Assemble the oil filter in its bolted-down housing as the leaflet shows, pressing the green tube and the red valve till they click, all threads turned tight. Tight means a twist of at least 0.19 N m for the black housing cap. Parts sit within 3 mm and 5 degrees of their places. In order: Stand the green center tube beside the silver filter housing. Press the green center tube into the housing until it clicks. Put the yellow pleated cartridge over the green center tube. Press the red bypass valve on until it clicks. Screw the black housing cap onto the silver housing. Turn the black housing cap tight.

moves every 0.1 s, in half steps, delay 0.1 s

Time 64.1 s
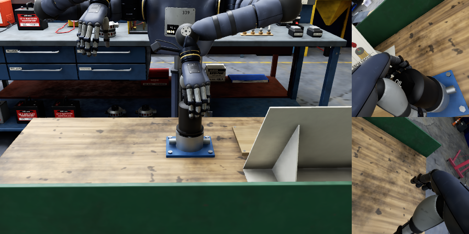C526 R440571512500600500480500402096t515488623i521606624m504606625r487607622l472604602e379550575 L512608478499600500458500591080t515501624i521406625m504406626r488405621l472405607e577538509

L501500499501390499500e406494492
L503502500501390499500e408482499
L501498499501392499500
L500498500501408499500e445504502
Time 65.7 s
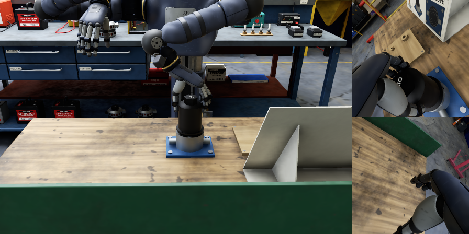C526 R440571512500600500480500402096t515488623i521606624m504606625r487607622l472604602e379550575 L512608477500600500401500512067t515493625i521411625m504411625r488417621l472416609e557535509

L499500501500598500500t502467495i499520499m500512499
L500500503500604500500t502466494i499522498m501514498r500502500l500502500
L500500503500606500500e574474512
L500500503501606501500
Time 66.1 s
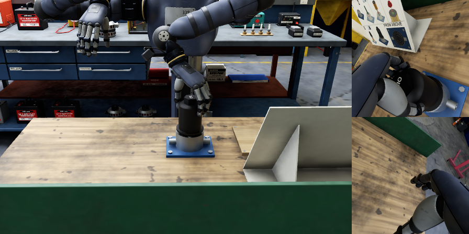C526 R440571512500600500480500402096t515488623i521606624m504606625r487607622l472604602e379550575 L512608478500600500426500568064t515491625i521412625m504412625r488417621l472415609e566530510

L500500503501606501500e592484520
L500500503500606500500t502465493r500504500
L500500503500604500500
L500500503501602501500e582508527
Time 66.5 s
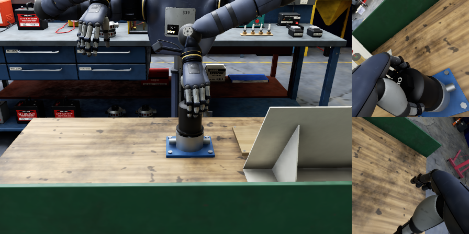C526 R441571512500600500480500402096t515488623i521606624m504606625r487607622l472604602e379550575 L512608478501600500506500600064t515491625i521413625m504412625r487418621l472417609e589528515

L500500503500598503500
L500500503500584503500e538486523
L501500501500566500500
L500500503500556500500
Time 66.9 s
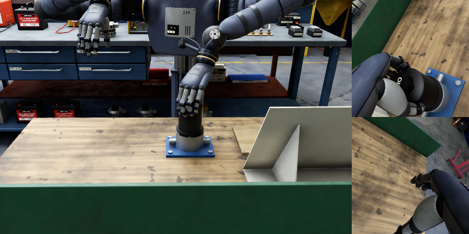C526 R441571512500600500480500402096t515488623i521606624m504606625r487607622l472604602e379550575 L512608479500600500562500579064t515491625i521412625m504412625r487419622l472417609e598527519

L500500500500554500500e517520502
L500500500500556500500e522548496
L501500501500558500500
L500500500500558500500r501504500
